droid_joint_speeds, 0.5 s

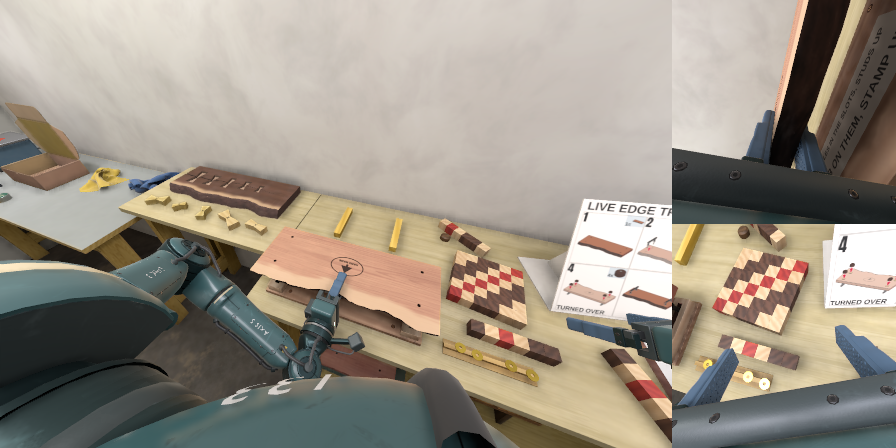R joints 5 37 16 115 -124 87 -17, 467 -354 172, 57 28 -77, 44 -90 -1, 110. L joints 50 37 -117 114 -53 -99 -154, 416 142 98, 100 0 0, 0 0 -100, 22. Torso joints 480. Base. Camera 108 32 575, 70 28 -66, 38 -93 0

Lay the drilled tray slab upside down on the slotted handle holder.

[0.00, 0.00, 0.00, 0.00, 0.00, 0.00, 0.00, 0.00, -0.04, -0.03, -0.01, -0.10, -0.04, 0.00, 0.06, 1.00, 0.000, 0.000, 0.000, 0.000]
